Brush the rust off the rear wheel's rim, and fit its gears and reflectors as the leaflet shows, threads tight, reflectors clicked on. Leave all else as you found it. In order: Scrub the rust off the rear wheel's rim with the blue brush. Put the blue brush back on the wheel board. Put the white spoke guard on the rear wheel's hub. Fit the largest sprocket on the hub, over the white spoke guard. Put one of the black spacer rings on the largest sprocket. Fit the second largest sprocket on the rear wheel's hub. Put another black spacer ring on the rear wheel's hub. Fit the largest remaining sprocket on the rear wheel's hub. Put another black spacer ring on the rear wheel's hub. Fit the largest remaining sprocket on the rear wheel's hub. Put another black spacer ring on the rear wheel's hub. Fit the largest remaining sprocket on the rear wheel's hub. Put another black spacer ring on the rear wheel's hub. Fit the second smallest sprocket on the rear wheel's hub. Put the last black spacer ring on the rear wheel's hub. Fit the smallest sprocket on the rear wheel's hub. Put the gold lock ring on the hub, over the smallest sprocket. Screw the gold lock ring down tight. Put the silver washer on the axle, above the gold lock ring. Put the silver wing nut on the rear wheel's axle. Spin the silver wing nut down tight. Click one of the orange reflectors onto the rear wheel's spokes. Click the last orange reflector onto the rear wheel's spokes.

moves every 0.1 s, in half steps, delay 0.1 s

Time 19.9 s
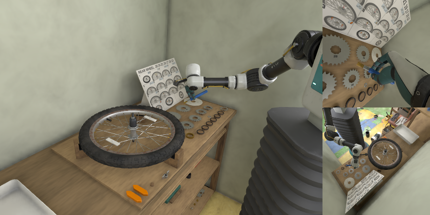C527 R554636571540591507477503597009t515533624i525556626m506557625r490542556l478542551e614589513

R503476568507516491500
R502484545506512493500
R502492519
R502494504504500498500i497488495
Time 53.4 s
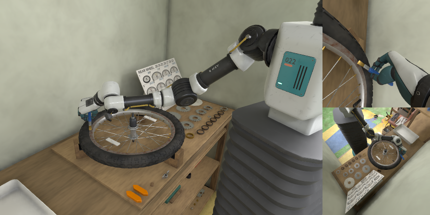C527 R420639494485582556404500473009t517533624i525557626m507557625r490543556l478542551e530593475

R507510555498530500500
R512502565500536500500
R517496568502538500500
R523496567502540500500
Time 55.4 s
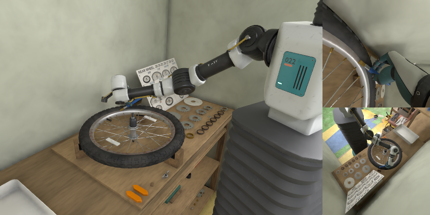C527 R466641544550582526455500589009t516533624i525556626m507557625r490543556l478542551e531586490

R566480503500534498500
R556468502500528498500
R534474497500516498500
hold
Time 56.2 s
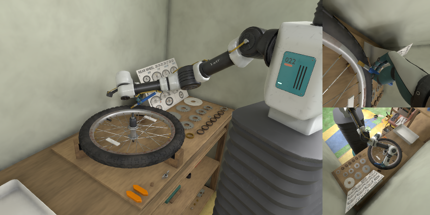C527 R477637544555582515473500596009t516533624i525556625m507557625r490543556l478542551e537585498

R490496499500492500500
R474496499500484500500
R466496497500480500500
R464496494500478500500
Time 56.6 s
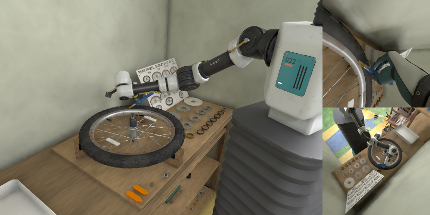C527 R472637544554582520465500594009t516533624i525556625m507557625r490543556l478542551e534585495

R453498491500472502500
R439496488500464502500
R434496481502460500500
R434496475502460500500
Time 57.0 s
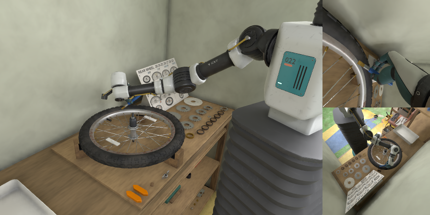C527 R460637542548582532444501583009t516533624i525556625m507557625r490543556l478542551e529585488

R435496469500458502500
R437494466500458502500
R441496462500460502500
R444496458500460502500
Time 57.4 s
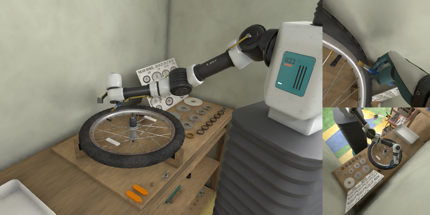C527 R445638536536582544422501562009t516533624i525556625m507557625r490543556l478542551e525585482

R448496453500460502500
R451496447500460502500
R455494445500460502500
R458494441500460502500
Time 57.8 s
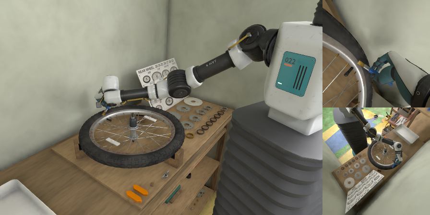C527 R433637526521582553407500537009t516533624i525556625m507557625r490543556l478542551e524586478

R464496438500460500500
R468496437500460500500
R474496435500460502500
R479496432500460502500
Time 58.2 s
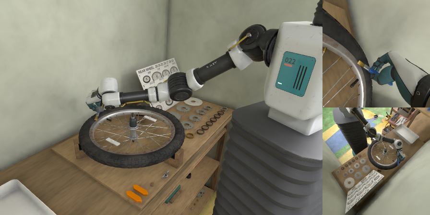C527 R424638513505582557400500508009t516533624i525556625m507557625r490543556l478542551e526589476

R485496430500460500500
R487496430500460500500
R493500429498460500500
R498506436498464500500
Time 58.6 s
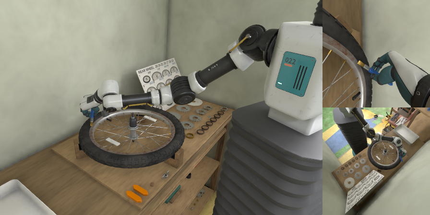C527 R420638498488582556402500479009t516533624i525556625m507557625r490543556l478542551e529592476

R502514478500488500500
R503516526500514502500
R507510555498530502500
R514502566500538500500
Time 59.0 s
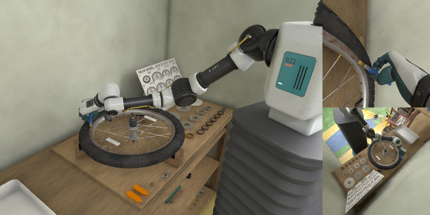C527 R421641500490582556402500483009t516533624i524556625m507557625r490543556l478542551e529592475

R517496568500540500500
R523496569502540500500
R529496567502538500500
R532496561502538500500
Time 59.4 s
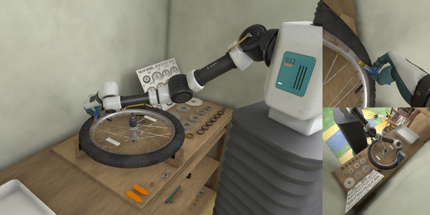C527 R425642514506582557401500511009t516533624i524556625m507557625r490543556l478542551e525588475

R538496560502538500500
R543496557500538500500
R547494555500538500500
R551494553502540500500
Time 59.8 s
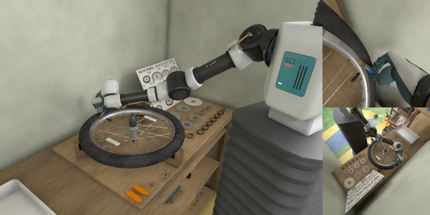C527 R433642527522583552408500539009t516533624i524556625m507557625r490543556l478542551e523585476

R555496550502540498500t503523492
R558496544502538498500
R562494538502538500500
R565494537500538500500
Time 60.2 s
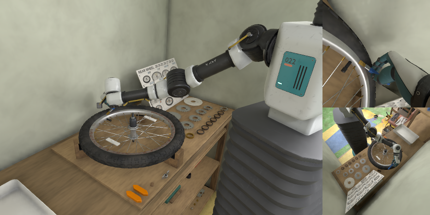C527 R445642536536582544423500563009t516533625i524556625m507557625r490543556l478542551e524585480

R567494533500538498500
R570496527500538498500
R572496521502538498500
R571492517502538498500
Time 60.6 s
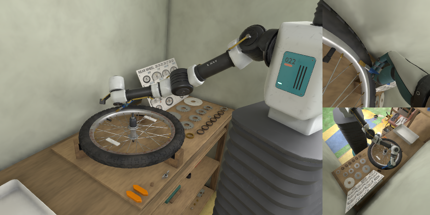C527 R459642542547582533443500582009t516533625i524556625m507557625r490543556l478542551e529586486

R565480513500536498500t503522492i497490496
R556468508500530500500
R536474502500516500500
hold
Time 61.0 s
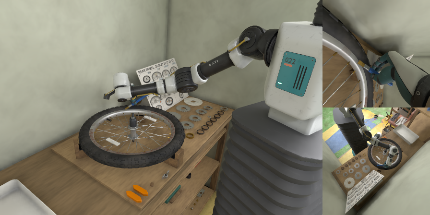C527 R470638544552582523461499592009t516533625i524557625m507557625r490543556l478542551e534586495

Rt503523491i498488496
R500494496
R502494496500500498500
hold
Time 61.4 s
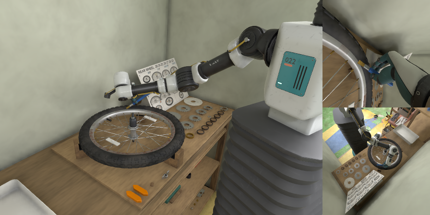C527 R470637544553582522461500592009t517533624i524557626m507557625r490543556l478542551e534585494

R488496495500492500500
R463498490500478502500t502521492
R443498484500466500500
R438496480500462500500
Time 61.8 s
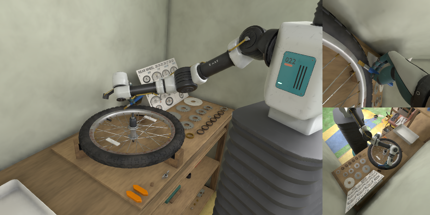C527 R463638543550582529449500586009t517533624i524557626m507557625r490543556l478542551e531586490

R438496476500462500500i497489496m499491496
R441496472500462502500
R443496468500462502500
R445496466502462502500
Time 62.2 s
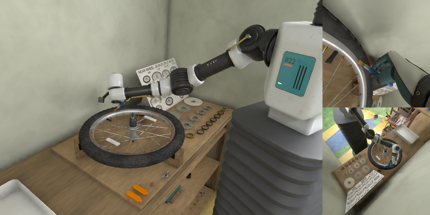C527 R449638538540582541428501569009t517533624i523557626m506557625r490543556l478542551e526585484

R448496461502462502500
R450496457500462500500
R452494453500462500500
R455494449500462502500t501521492i498488495
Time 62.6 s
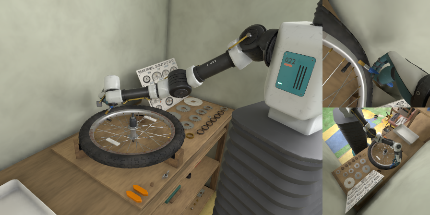C527 R437638530527582551411501546009t517533624i523557626m506557625r490543556l478542551e524586479

R461494448500462502500
R465496444500462502500
R468496442500462502500
R472496441498462500500
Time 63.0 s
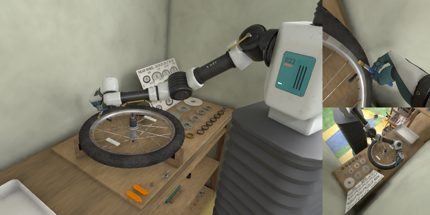C527 R428638518511582556402500520009t516533624i524557626m506557625r490543556l478542551e526588477

R476496437498464500500
R480496436500462500500t501522491i498488495m499490495
R486498436500462500500
R488502435500462502500
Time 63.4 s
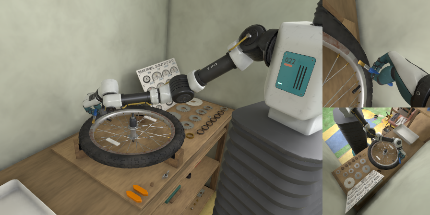C527 R422638505496582557400501492009t516533624i524557626m506557625r490543556l478542551e528591476

R496510457t502524491i497487495
R504518504500504500500t502526490m500489494
R512514543498524500500i497486495
R518506562498534500500
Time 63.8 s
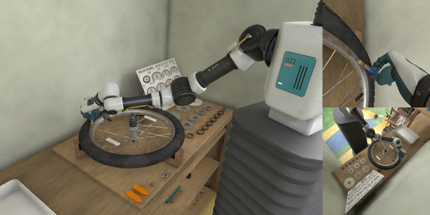C527 R422641504495582557400500491008t516533624i524556626m507557625r490543556l478542551e528591475

R523498569500538500500t502525490i497487495
R529496569502540500500
R536496564502540500500t503523491i497488495
R540496562502540500500
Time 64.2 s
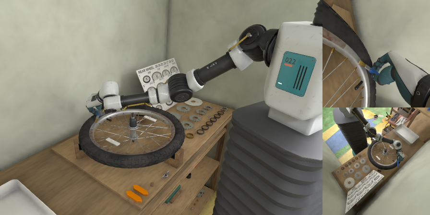C527 R428642518511582556402500519008t515533624i523556626m507557625r490543556l478542551e525588475

R544496559502540500500
R549496555502540500500
R553496552502540500500
R557494550502540498500
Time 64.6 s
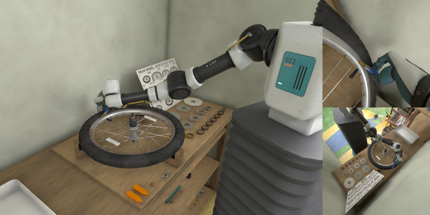C527 R437642530526582550412500547008t515533624i524556625m507557625r490543556l478542551e524586478

R562494544500540498500
R564496539500540500500
R569496535502540500500
R571494531502540498500
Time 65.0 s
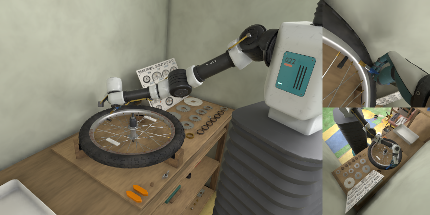C527 R450642539540582540429500570008t515533624i524556625m507557625r490543556l478542551e526586482

R572494525500540498500
R572494521500540498500
R571488515500538498500
R563472508500532498500
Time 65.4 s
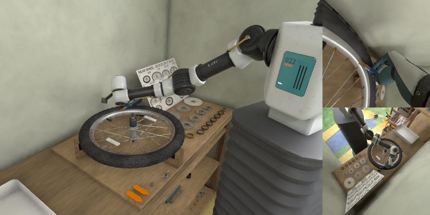C527 R465641543550582527452500588008t515533624i524556625m507557625r490543556l478542551e531586490

R546470503500522498500
R522480500
R506490499500504500500
hold
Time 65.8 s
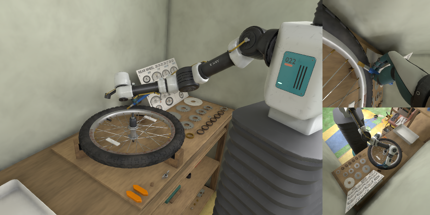C527 R471638544553582522461500592008t515533624i524556626m507557625r490543556l478542551e534586495

Rt504524491
R501488494500496500500
R497472490498492500500
R490464479496484500500
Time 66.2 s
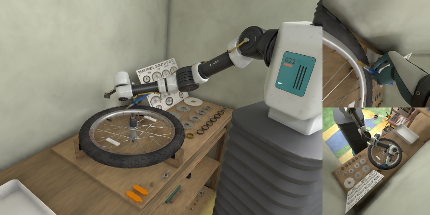C527 R470636543552582523459500591008t516533624i524556626m507557625r490543556l478542551e535585496

R481470466494474501500
R476478455494466501500
R475482449494462501500
R475484447494462503500
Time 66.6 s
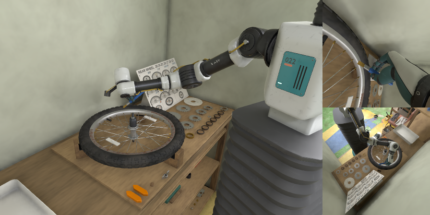C527 R465631535545584531439504579008t516533624i524556626m507557625r490543556l478542551e539584501

R479486446494462503500
R482488442496462502500
R486490440496462502500
R486492438496462502500
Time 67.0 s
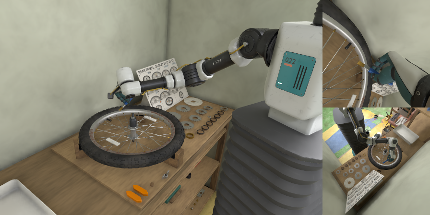C527 R460630523534585539419505559008t516533624i524556626m507557625r490543556l478542551e543584505

R490492437498462504500
R492494435498462504500
R494496435498462504500
R495496433498464504500
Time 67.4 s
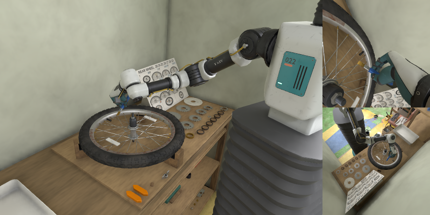C527 R457629510520587546406503534008t516533624i524556626m507557625r490543556l478542551e547584507

R497496431498464504500
R499498432498462504500
R501498434497462506500
R501496434497462506500
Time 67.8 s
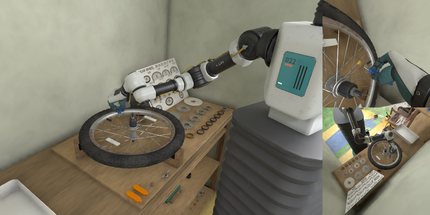C527 R456629496504588548400501507008t516533624i524556626m507557625r490543556l478542551e551587508

R503496432497464506500
R503498434499464506500
R503498434500462504500
R504498436500462504500
